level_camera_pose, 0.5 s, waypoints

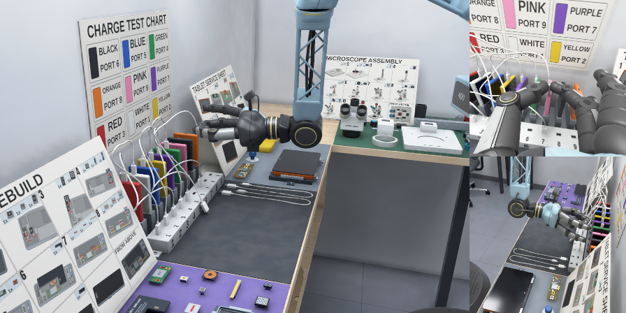R -85 366 1155, -98 8 20, 19 -4 98, 0, tips 0 -10 174, 30 94 176, 0 13 176, -30 95 176. Base. Camera 574, 0 36 93, 100 -1 0
R479591539402508520519496598000t500500500i500500500m500500500r500500500 B500500500

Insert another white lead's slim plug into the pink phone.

R466592542408500540540505591000t500517492m500465479r500501500
